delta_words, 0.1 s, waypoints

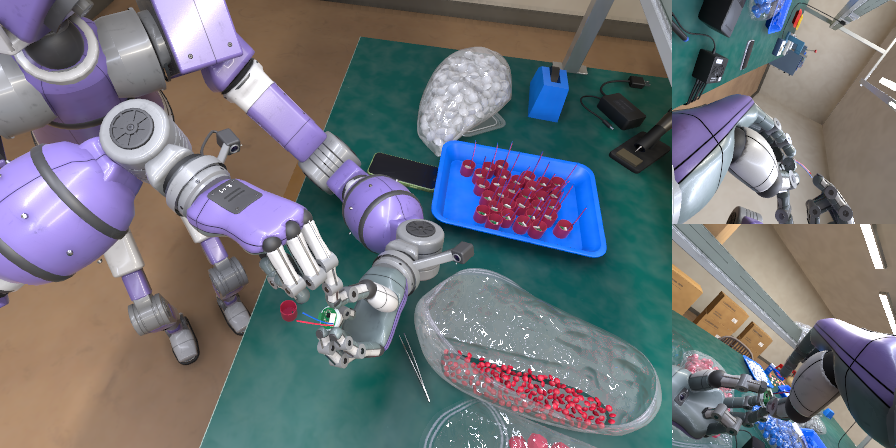R -19 385 208, 45 76 -47, 67 -63 -39, 18, tips 15 24 125, 15 70 125, 7 44 74, -10 40 66. L 2 422 195, -59 -74 -31, 16 -49 86, 17, tips 15 -28 124, 24 -59 125, 7 -62 125, -10 -43 56. Camera 1453, 1 80 61, 100 -1 0

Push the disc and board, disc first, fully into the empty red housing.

R right 1 down 2 near 1 tipleft 1 close 1t501500500i500500500m500500499r500500500 L away 1 close 15t501489497i499504498m499509496r500500500
